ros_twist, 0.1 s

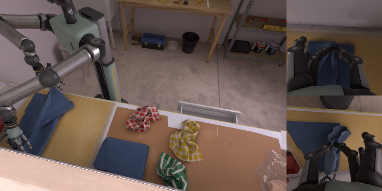R 380 49 1032, -4 11 -99, -56 82 12, 0, tips 0 -13 144, 23 78 145, 0 5 147, -23 78 145. L 774 208 935, 44 29 -85, 45 -89 -7, 2, tips 0 11 145, 23 -78 145, 0 -9 148, -23 -78 145. Base. Camera 612 1047 1979, -48 -38 -79, -63 78 1

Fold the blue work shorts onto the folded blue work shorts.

right_twist: {linear: {x: 0.049, y: -0.100, z: 0.022}, angular: {x: 0.15, y: 0.14, z: -0.08}}
right_gripper: {position: 0.000}
right_thumb: {thumb_x: 0.000, thumb_y: 0.000, thumb_z: 0.000}
right_index: {index_x: 0.000, index_y: 0.000, index_z: 0.000}
right_middle: {middle_x: 0.000, middle_y: 0.000, middle_z: 0.000}
right_ring: {ring_x: 0.000, ring_y: 0.000, ring_z: 0.000}
left_twist: {linear: {x: 0.003, y: -0.006, z: -0.006}, angular: {x: 0.03, y: -0.01, z: 0.00}}
left_gripper: {position: 0.000}
left_thumb: {thumb_x: 0.000, thumb_y: 0.000, thumb_z: 0.000}
left_index: {index_x: 0.000, index_y: 0.000, index_z: 0.000}
left_middle: {middle_x: 0.000, middle_y: 0.000, middle_z: 0.000}
left_ring: {ring_x: 0.000, ring_y: 0.000, ring_z: 0.000}
cmd_vel: {linear: {x: 0.000, y: 0.000}, angular: {z: 0.00}}
